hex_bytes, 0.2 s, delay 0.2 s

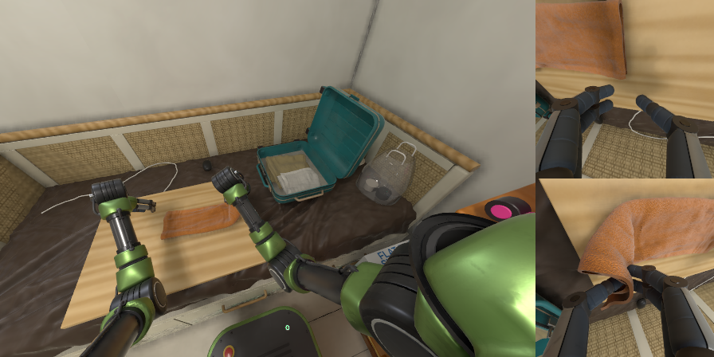R -157 661 500, -35 90 27, -91 -26 -33, 2, tips 0 -8 142, 12 11 144, -12 12 144. L -524 653 442, 18 90 40, -97 22 -8, 30, tips 0 24 145, 12 -23 146, -12 -23 146. Base. Head -18 46. Camera 793, 0 72 69, 100 0 0

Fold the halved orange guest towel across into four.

7F87DB7F5800800800FFF800800800800800800800800800800800800800800800C2C800800800800800800800800800800829800800800
